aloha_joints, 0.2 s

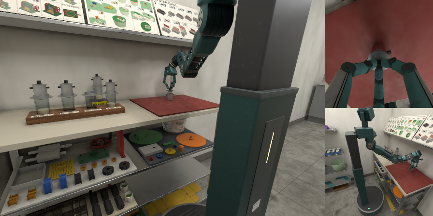R joints 28 52 65 36 -97 125, 613 -208 107, 0 0 -100, -78 -62 0, 10, tips 0 -13 152, 12 7 152, -11 6 152. Torso joints 636. Base. Camera -342 496 266, 80 -54 -26, -55 -84 3
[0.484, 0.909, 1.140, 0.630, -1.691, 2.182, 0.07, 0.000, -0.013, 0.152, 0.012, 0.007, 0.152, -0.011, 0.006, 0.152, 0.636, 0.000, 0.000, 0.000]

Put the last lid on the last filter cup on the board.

[0.484, 0.894, 1.130, 0.628, -1.670, 2.167, 0.00, 0.000, -0.004, 0.147, 0.000, 0.000, 0.144, 0.002, -0.002, 0.144, 0.636, 0.000, 0.000, 0.000]
